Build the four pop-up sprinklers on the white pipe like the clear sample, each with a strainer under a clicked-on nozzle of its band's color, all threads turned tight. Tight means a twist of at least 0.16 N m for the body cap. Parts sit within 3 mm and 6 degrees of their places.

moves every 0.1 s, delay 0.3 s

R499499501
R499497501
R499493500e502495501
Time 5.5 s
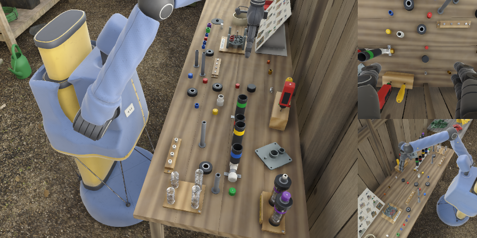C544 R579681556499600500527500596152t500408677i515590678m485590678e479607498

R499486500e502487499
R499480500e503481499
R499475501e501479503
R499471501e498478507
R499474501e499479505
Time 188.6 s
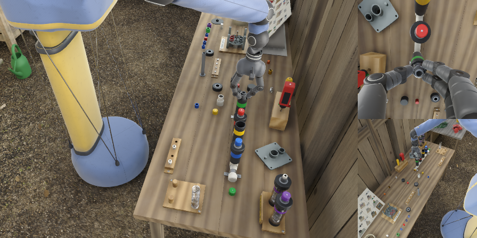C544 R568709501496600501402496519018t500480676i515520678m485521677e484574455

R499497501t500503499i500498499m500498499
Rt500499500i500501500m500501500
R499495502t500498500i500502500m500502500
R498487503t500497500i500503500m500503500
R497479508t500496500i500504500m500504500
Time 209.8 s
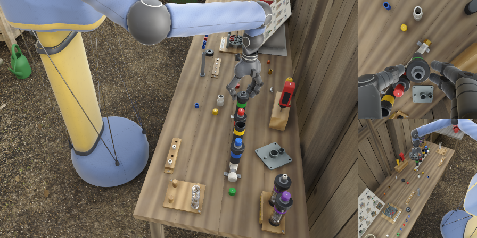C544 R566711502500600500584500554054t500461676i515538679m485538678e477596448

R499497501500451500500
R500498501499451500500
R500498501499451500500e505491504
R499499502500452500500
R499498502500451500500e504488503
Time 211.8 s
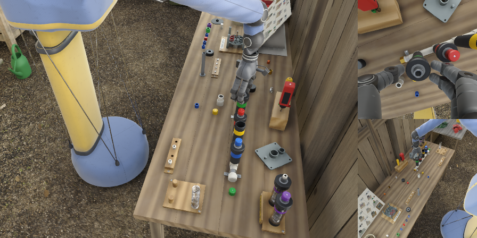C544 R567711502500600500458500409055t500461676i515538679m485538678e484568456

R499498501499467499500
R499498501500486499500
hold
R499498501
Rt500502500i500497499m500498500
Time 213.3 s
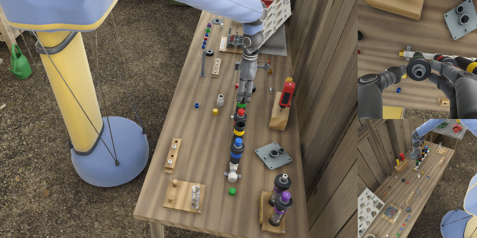C544 R567710502500600500467500406046t500466677i515535678m485534678e483572454

R499499500500550500500m500493499
R498499500501547500500e499509498
R498499501501545500500
R498499501500546500500
R498499501500548500500e499514498
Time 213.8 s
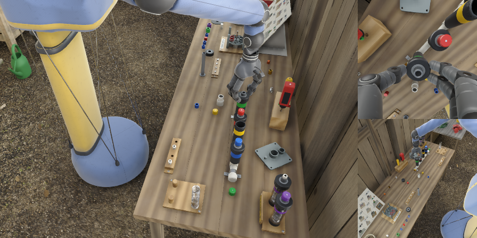C544 R567711502500600500404500471044t500466677i515534678m485533678e481579451

R498499501500550500500
R497499501500549500500
R497499501501549500500
R497499501501549500500e499513498
R497499501501549501500
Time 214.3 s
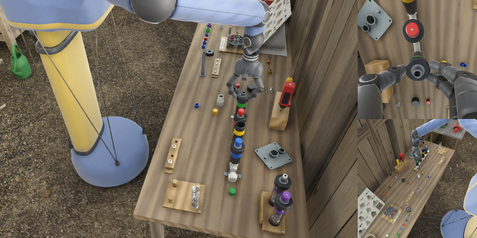C544 R567711502500600500417501555045t500465677i515533678m485532678e480586450

R497499502500549501500
R496499502500548500500e498513499
R496499502501548500500e499511499
R496499502501549500500e500512500
R496499503501549500500e500514500
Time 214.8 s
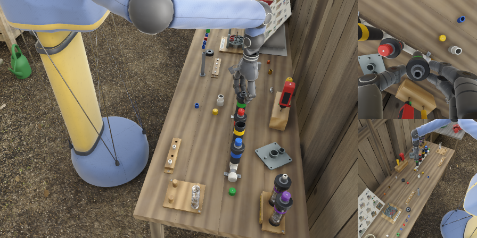C544 R567711502500600500493500600045t500465677i515533678m485532678e478592448

R497499503501549500500e499514500
R497499503501549501500
R497499504501548500500
R498499504500549500500e501511502
R498499504500548500500e501509502
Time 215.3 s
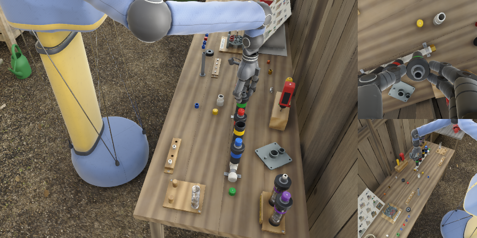C544 R567711501500600500568500573044t500466676i515533678m485533678e477596448

R499499504501548500500e501511502
R499499503501548500500e499512501
R499499503501549500500
R499499503500546500500
R499499503500529500500
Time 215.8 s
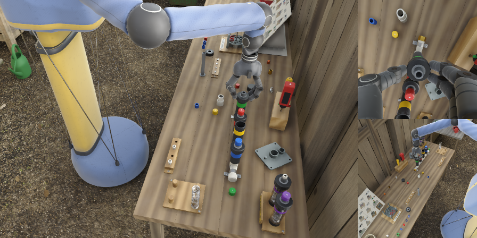C544 R566711502500600500599500483044t500467676i515534678m485533678e476602448

hold
hold
hold
Rt500506498i500495499m500496499e502495501
R500499502500496500500t500499500i500499500m500499500e503489501
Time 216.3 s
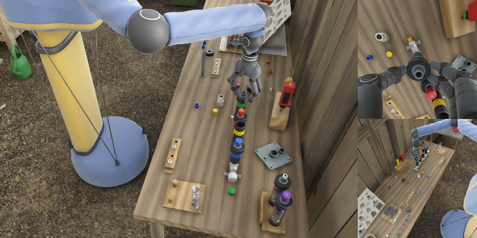C544 R566711502500600500576500435044t500467676i515534678m485533678e476606448

R500499502500491500500t500498500i500501500m500501500e503485501
R499498503500486500500t500497500i500503500m500503500e504485502
R499498502500480500500t500497500i500504500m500504500
R499498501500473500500e502492501
R498499501500463500500i500501500
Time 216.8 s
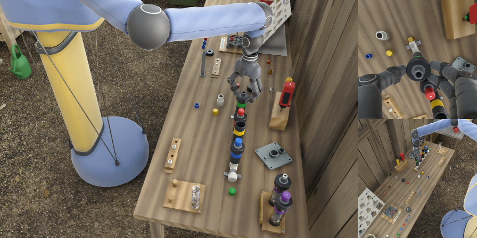C544 R566711502500600500580500440047t500465676i515535678m485534678e477601448

R499498501500455500500t500499500i500499500
R500498500499452500500t500499500i500499500e503489503
R500498501499450500500t500499500
R500498501500450500500
R499499501500450500500e503493502
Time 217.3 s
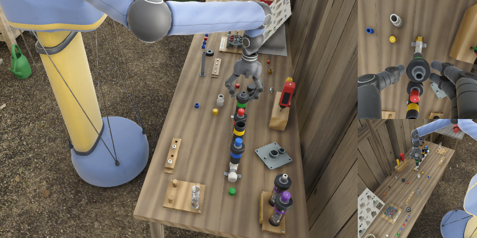C544 R566711502500600500600500503053t500462676i515538678m485538678e478594448

R499498500499451499500
R499497501499451500500e505489504
R499497501499451500500
R500498502500451500500e504488503
R499500501500450500500
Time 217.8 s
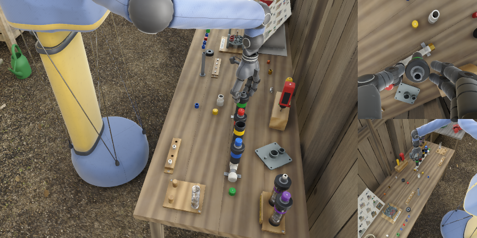C544 R566712502500600500558500582054t500461676i515538678m485538678e479588449

R500498501499450500500
R499498501499450500500e506489507
R499498502500451500500
R500498502500450500500
R500498502499450500500e505487506
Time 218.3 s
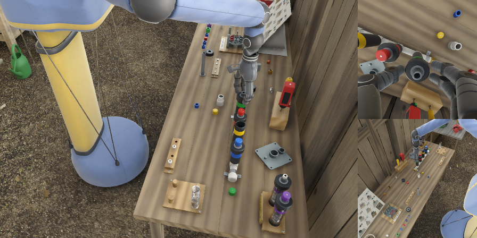C544 R567711502500600500470500595054t500461676i515538678m485538678e481581451

R499498502499451499500
R499498501499460500500
R499498501500479500500
hold
hold
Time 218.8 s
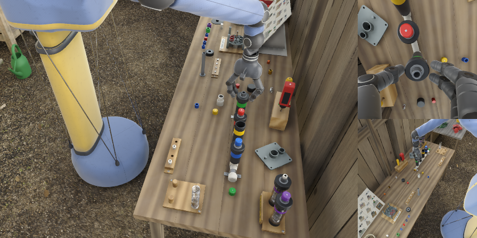C544 R567711502500600500406500535054t500461676i515538678m485538678e483574454

R499499501500500500500
hold
hold
hold
R499498501500502500500t500503500i500497500m500496500
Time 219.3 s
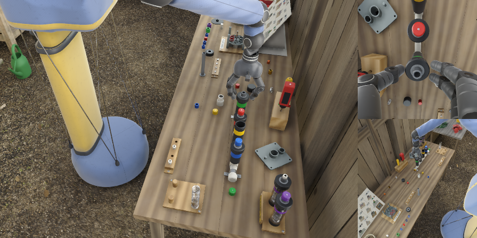C544 R567711502500600500403500524054t500461676i515538678m485538678e483574454

R499498501500505500500t500505500i500495500m500495500
R499499501500514500500i500495500m500495500e501503501
R498499501500524500500t500499500i500495500m500495500
R498498501500536500500t500499500i500500499m500495500
R498499501500546500500i500501500m500495500
R498499500500550500500i500501500m500499500e498517496
